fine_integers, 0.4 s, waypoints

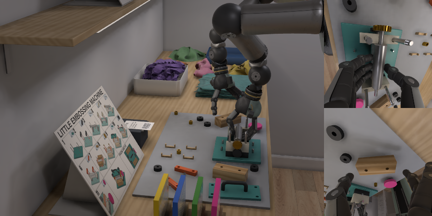R 443 -272 75, -23 25 -94, -74 -67 0, 118, tips 0 -69 145, 23 102 129, 0 67 147, -23 103 129. L 382 5 83, 25 1 -97, 97 2 25, 23, tips 0 22 145, 23 -19 147, 0 -19 147, -23 -19 147. Base. Camera 337 1568 765, 19 -92 -35, -98 -21 -1
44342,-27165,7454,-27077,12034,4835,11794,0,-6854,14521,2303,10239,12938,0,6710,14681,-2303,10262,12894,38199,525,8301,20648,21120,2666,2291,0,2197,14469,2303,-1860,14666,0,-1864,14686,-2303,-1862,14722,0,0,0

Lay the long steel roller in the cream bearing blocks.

44371,-27169,7428,-27078,12034,4840,11812,0,-6912,14531,2303,10271,12955,0,6701,14688,-2303,10270,12885,38222,543,8217,20656,21130,2663,3131,0,2745,14467,2303,-2489,14659,0,-2491,14682,-2303,-2489,14713,8,10,1
